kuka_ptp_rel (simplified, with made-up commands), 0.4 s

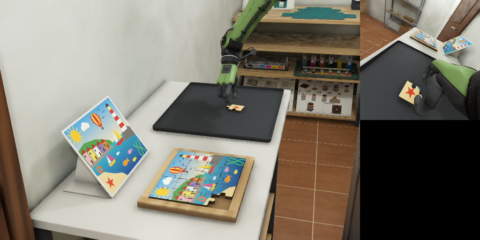R joints -60 53 44 57 52, -16 -570 37, 0 12 -99, 99 11 2, 31, tips 15 15 108, 16 78 108, 7 44 74, -10 41 66. Torso joints 854. Base. Camera 1347 34 623, -78 -48 -40, -51 86 -3

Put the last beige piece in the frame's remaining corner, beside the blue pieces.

PTP_REL {A1 0.01, A2 0.00, A3 0.09, A4 -0.06, A5 -0.01}
GRIP(30.3)
SET_base({forward 0.0, left 0.0, turn_left -0.42})
